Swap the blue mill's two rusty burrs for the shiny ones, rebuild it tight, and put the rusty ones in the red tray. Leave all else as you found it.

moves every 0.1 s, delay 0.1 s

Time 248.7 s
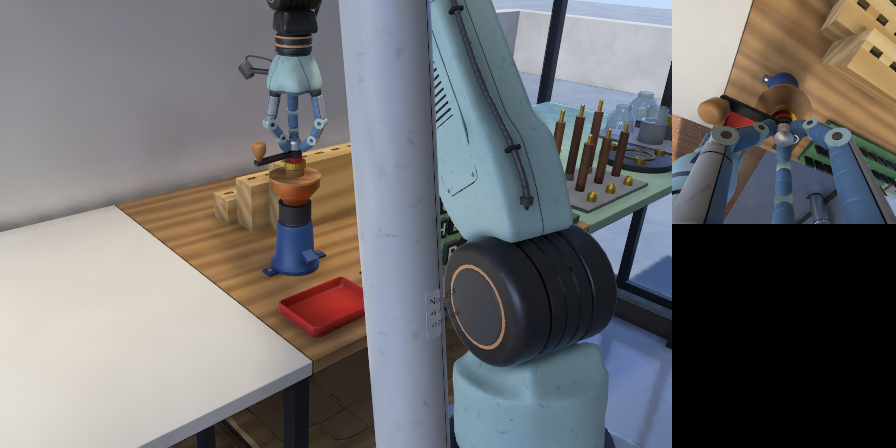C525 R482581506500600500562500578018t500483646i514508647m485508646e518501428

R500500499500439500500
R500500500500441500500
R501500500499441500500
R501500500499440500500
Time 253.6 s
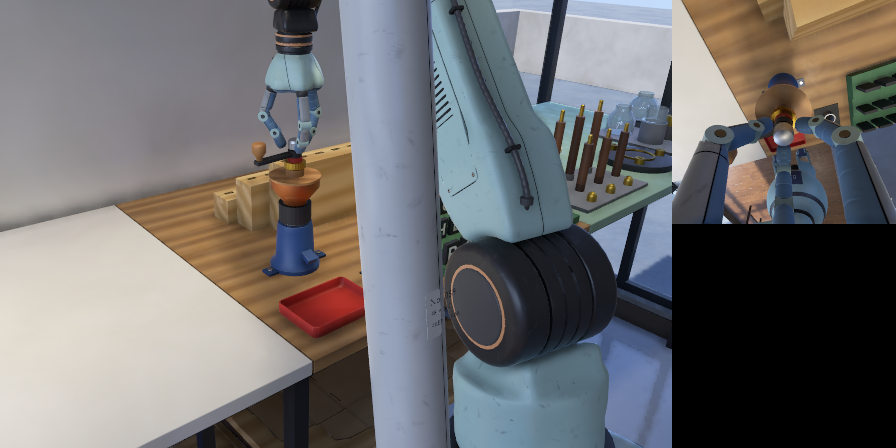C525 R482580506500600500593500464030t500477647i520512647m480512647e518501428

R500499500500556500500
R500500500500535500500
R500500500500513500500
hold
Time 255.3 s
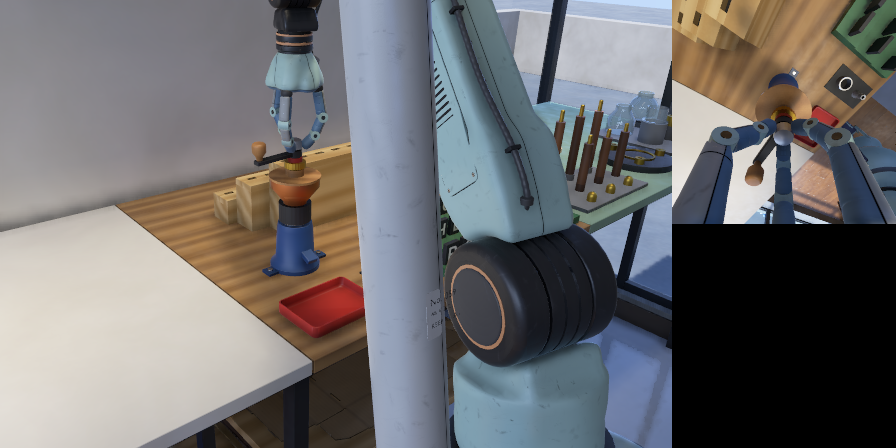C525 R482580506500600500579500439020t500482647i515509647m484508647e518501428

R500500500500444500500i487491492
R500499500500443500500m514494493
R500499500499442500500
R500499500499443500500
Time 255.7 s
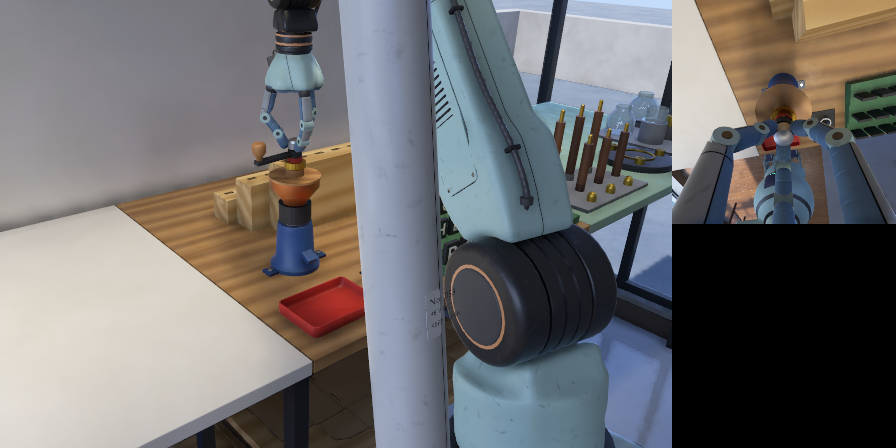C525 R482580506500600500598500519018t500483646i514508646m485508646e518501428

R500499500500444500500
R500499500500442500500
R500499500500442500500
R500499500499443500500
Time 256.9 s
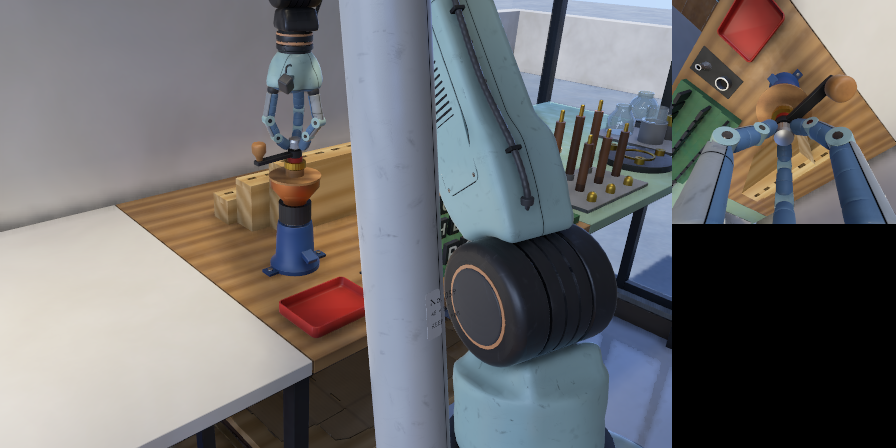C525 R482580506500600500408500538018t500483646i515508646m486509646e518501428

R500500500500446500500
R500498499500466500500
R500496500500488500500
hold
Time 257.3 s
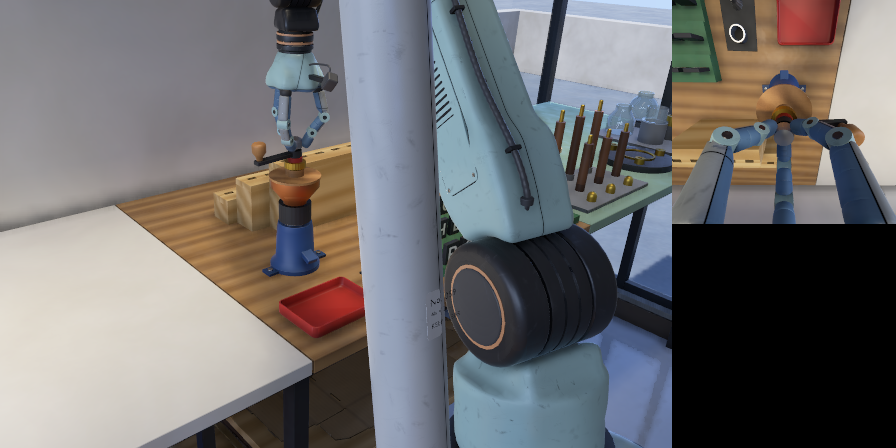C525 R482579506499600500403499478018t500483646i515508646m485508646e518500427

hold
hold
hold
hold
R500493499
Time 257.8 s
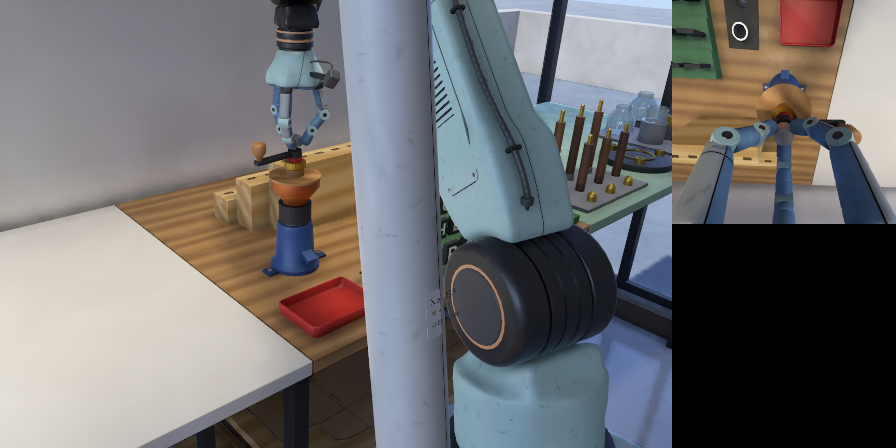C525 R482579506499600500403499478018t500483646i515508646m485508646e518500428

R498486498
R490478492500503500500
R481474484500505500500
R467481473500507500500
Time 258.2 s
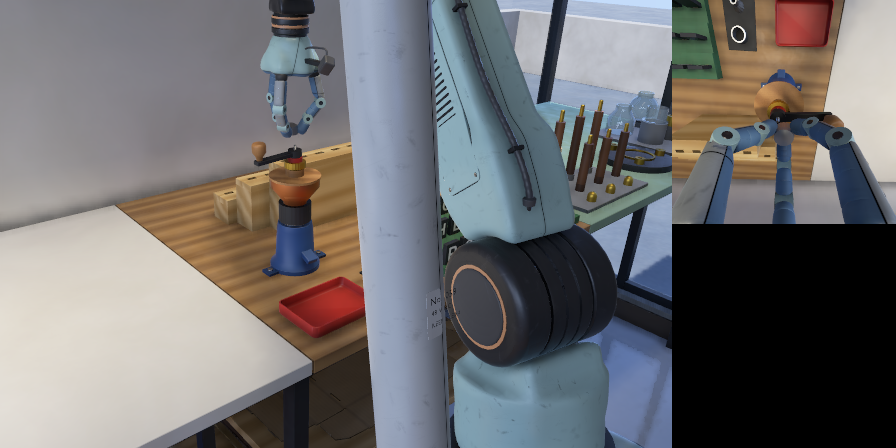C525 R477570502499600500402499481018t500483646i515508646m485508646e518499425

R456493463500509500500
R453505461500511500500
R456515464500511500500
R463531470500511500500
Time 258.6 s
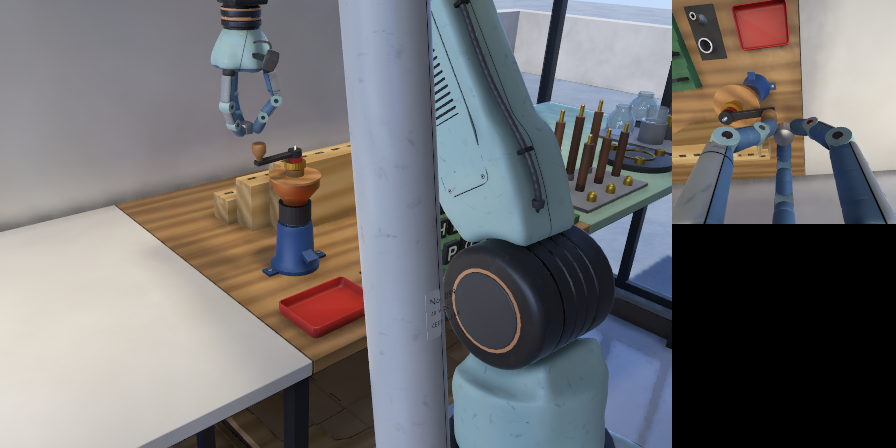C525 R458571487500600501400500496018t500483646i515508646m485508646e513497419

R469544474499512500500
R476553481499513501500
R482559486500513501500
R487563490500513501500
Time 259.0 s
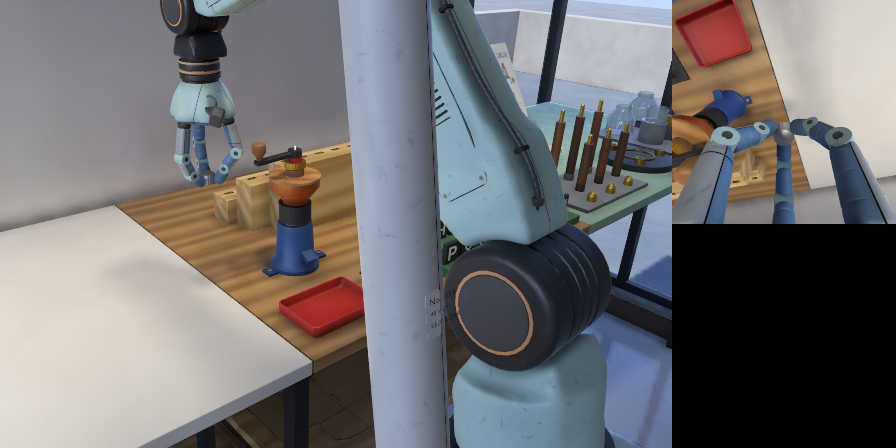C525 R447593478500600500401500515018t500483646i515508646m485508646e506501420

R491565492500512501500
R494565495500511501500t500511495m511492494
R496562497500510500500
R498557498500507500500
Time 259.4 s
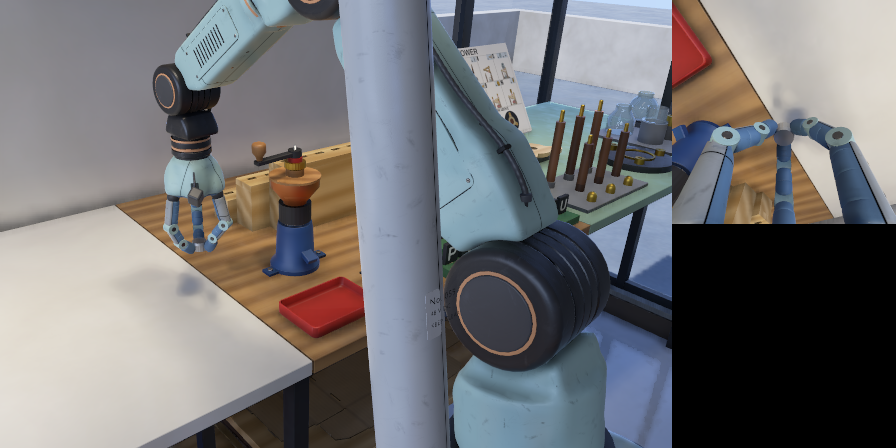C525 R444621475500600500405500532018t500483646i515508646m485508646e498510426

R499546499501505501500
R500530500
R500518500500501500500
R500508500
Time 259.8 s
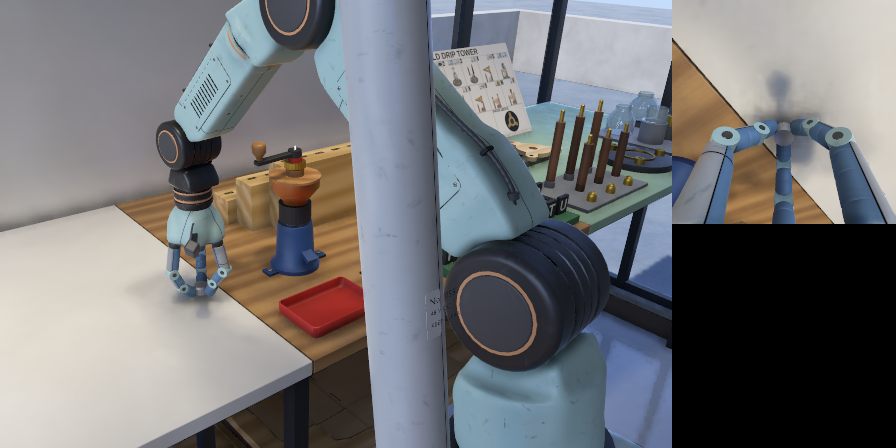C525 R444636475500600500407500536018t500483646i515508646m485508646e493517430

hold
hold
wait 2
R500501500500501500500t500506498i493496497m506496497
R500501500500502500500t500500499i499500500m501500500
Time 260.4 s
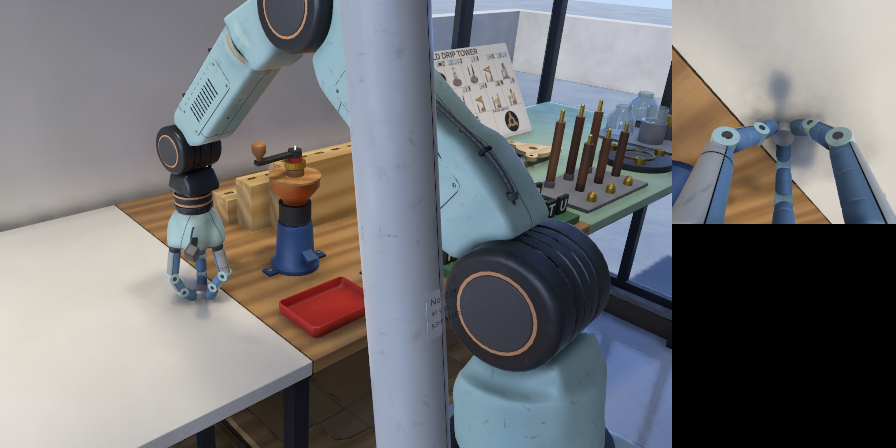C525 R444636475500600500407500537018t500483646i515508646m485508646e493517430

R500501500500502500500t500498500i502501500m498501500
R500500500500502500500t500496500i504502500m497502500
R500492500500499500500t500490500i510506500m491505500
R500480500500495500500t500476500i521513500m479512500
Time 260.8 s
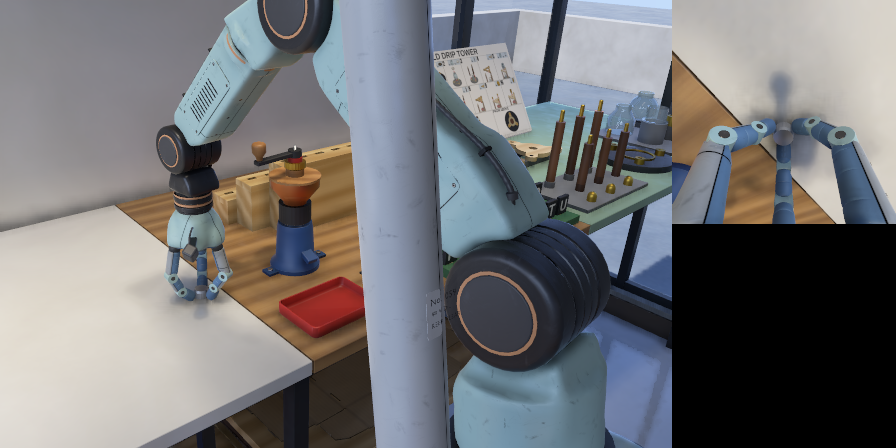C525 R444635475500600500408500538028t500477647i519510646m481510646e494516429

R501464500500492500500t500482500i516510500m484510500
R501452500500489500500t500491500m490506500
R502443501500486500500
R504439503500483500500
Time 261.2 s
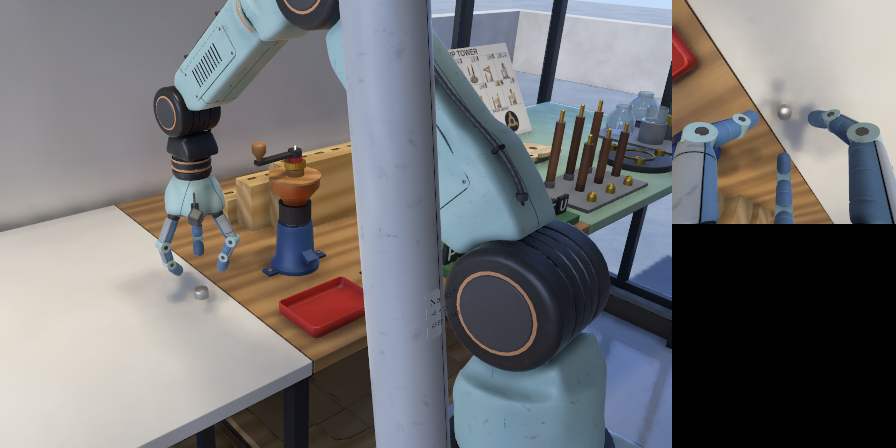C525 R444616475499600501403499523064t500460647i535520646m466520647e500507424

R506437505500481500500
R508438507499480499500
R512439510499479499500
R516440513500479499500
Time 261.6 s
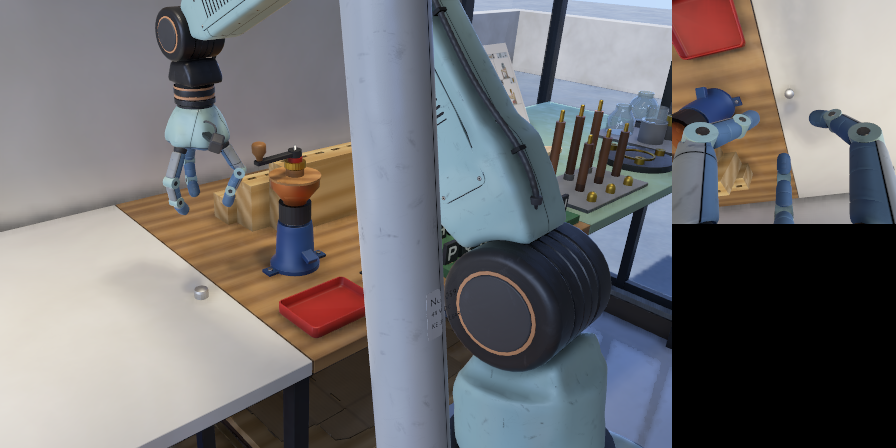C525 R448588478499600500400499493064t500460647i535520646m465520647e507500419

R522447518500479500500
R528456523500479500500
R535467529500480499500
R540480533499481499500
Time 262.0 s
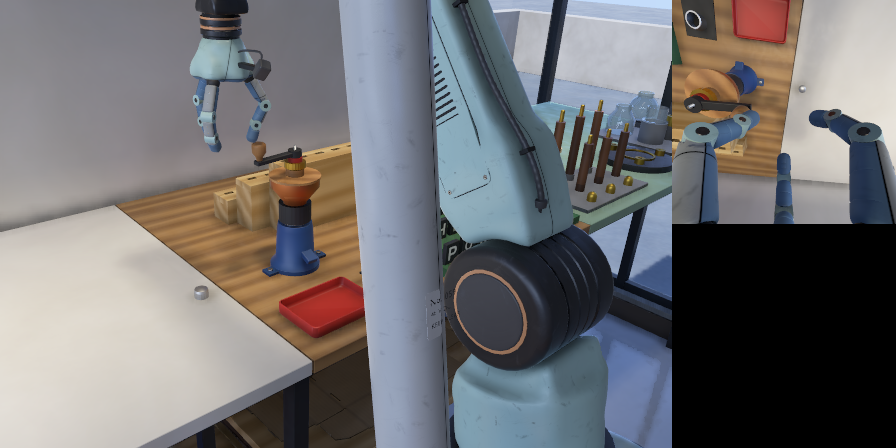C525 R460568488499600501407499462064t500460647i535520646m465520647e514497419

R543493537499482499500
R544502538500484499500
R537515531501486500500
R526525521501489500500
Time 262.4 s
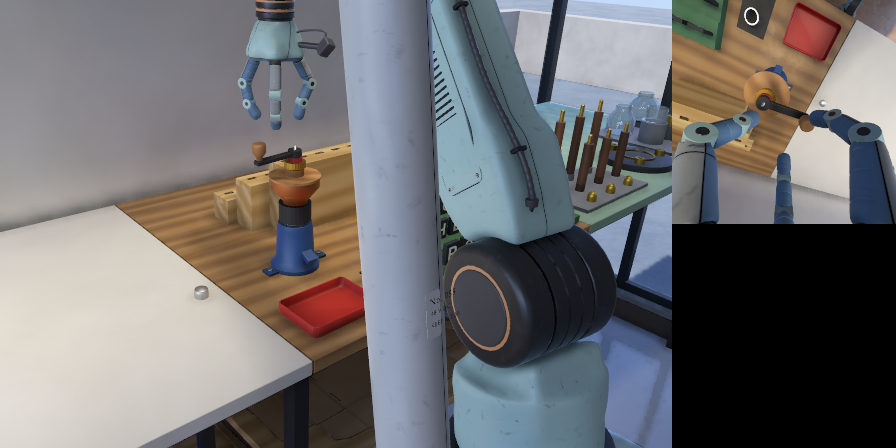C525 R478569503499600500419499441064t500460647i535520646m465520647e518499425

R514527511500493499500
R504521504500497499500
R500512500
hold
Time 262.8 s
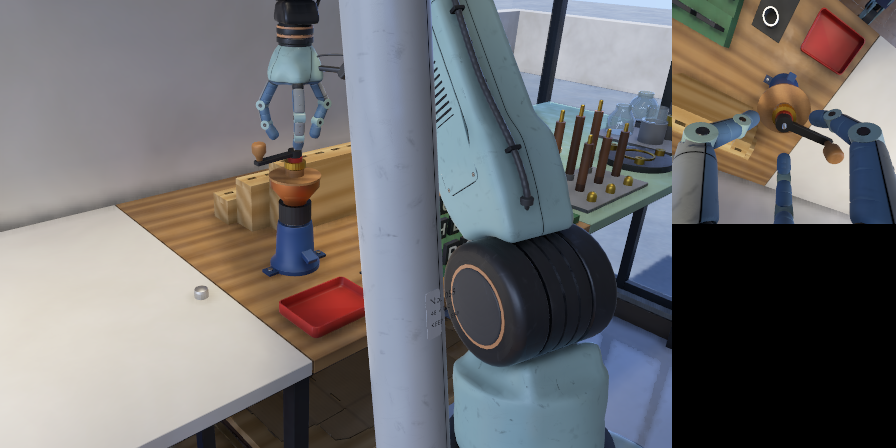C525 R482578506500600500423500436064t500460647i535520646m465520647e518501428

R500500500
hold
hold
hold
R499506500500499500500t500506500i495497500m505497500
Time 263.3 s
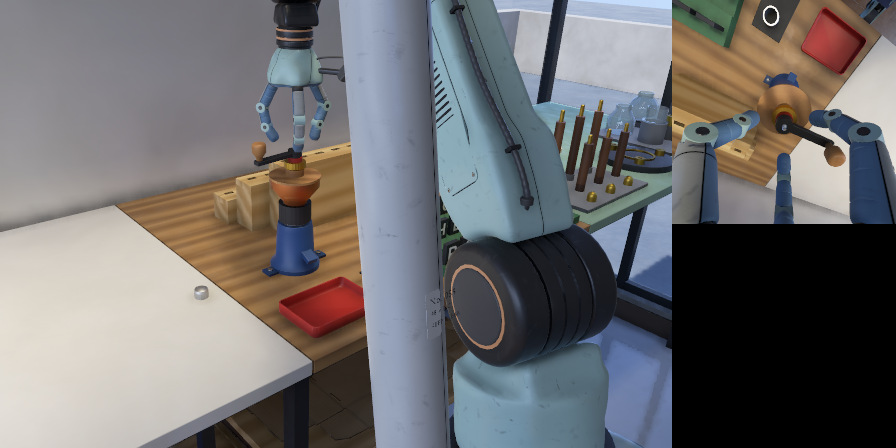C525 R482578506500600500423500436064t500460647i535520646m465520647e518501428

R499511500t500512500i490494500m511494500
R499511500500498500500t500513500i490494500
R500508500t500513500i490494500m511494500
R500507500t500513500i490494500m511494500
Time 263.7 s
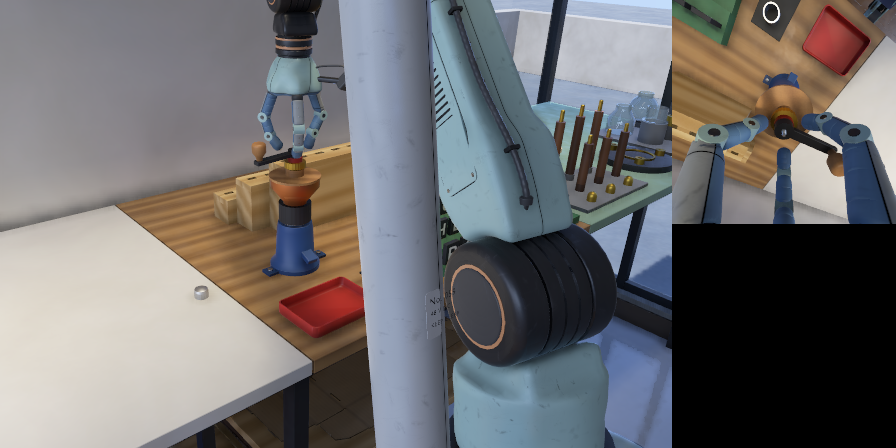C525 R481582506500600500425500434038t500475647i525514646m476514647e518501428

R500505500t500512500i490494500m511494500
Rt500506500i490494500m505497500
Rt500501500i495497500m505497500
R500500500500499501500t500502499i499500500m502499500
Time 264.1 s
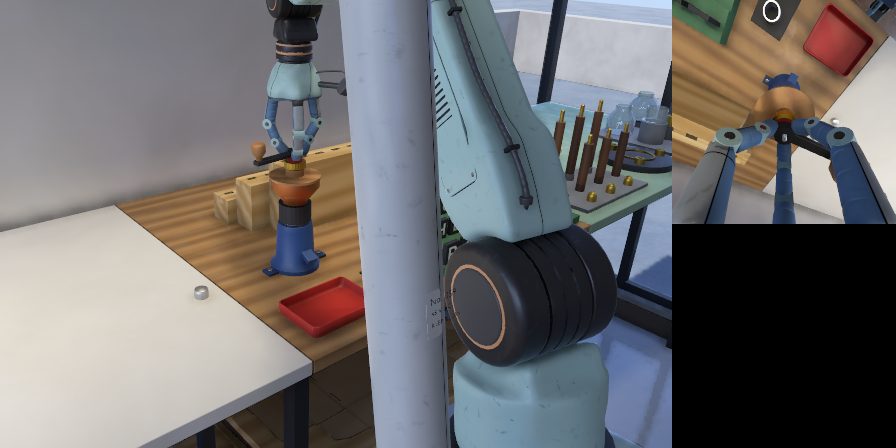C525 R482583506500600500425500434019t500483648i515509647m484509647e518501429

Rt500507497i495497497m507496497
R500500500500500500500t500512495i490494494m511493494
Rt500510496
Rm510494494
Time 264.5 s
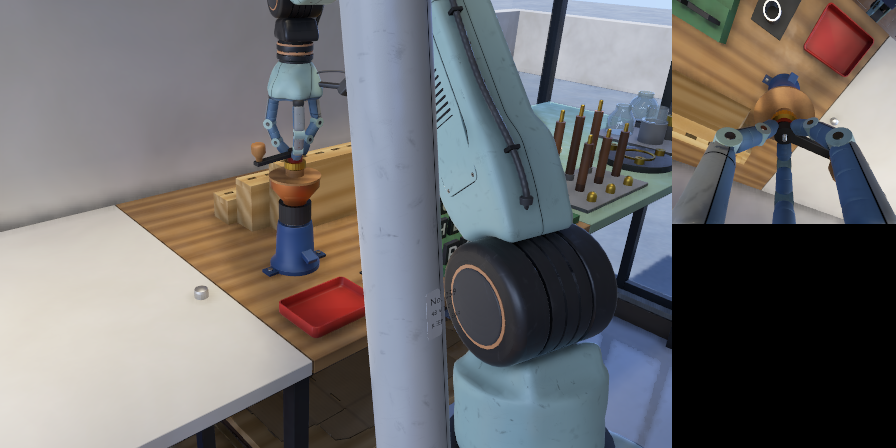C525 R482583506499600500425500434017t500484647i515508646m486508647e518501429

hold
hold
R500494500
R500487499
